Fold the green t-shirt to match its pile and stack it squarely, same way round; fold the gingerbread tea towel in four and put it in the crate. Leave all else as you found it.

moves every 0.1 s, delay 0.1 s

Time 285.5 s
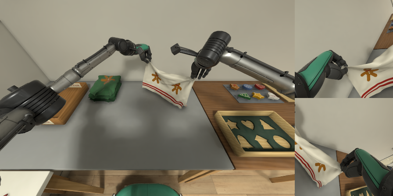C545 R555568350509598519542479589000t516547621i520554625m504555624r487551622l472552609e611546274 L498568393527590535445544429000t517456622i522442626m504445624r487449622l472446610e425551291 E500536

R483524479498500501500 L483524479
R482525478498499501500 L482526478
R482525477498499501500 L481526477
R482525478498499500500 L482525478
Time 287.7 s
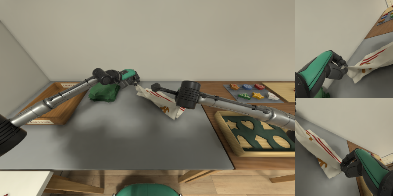C545 R538593328506599513540486591000t516547621i520554625m504555624r487551622l472552609e606558275 L481593371527590534445544429000t517456622i522442626m504445624r487449622l472446610e400563272 E500536

R485519481498500501500 L484519481
R485519481498499501500 L484519481
R486518481 L485518482
R487516483499500500500 L487516483
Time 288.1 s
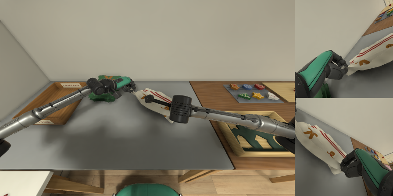C545 R532601320505599510539489591000t516547621i520554625m504555624r487551622l472552609e603563276 L475601362527590534445544429000t517456622i522442626m504445624r487449622l472446610e394564264 E500536

R487515484498500500500 L488515484
R488514485 L488514484500499500500
R488514484499500501500e491508503 L488514485
R488514484 L488514485
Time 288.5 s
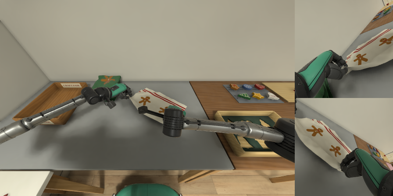C545 R527607313505600509539490591000t516547621i520554625m504555624r487551622l472552609e599567277 L470607355527590535446544428000t517456622i522442626m504445624r487449622l472446610e389565257 E500536

R489514485 L489513486
R490512487499500500500 L490512487
R492508491 L492509490
R495505494 L495506493
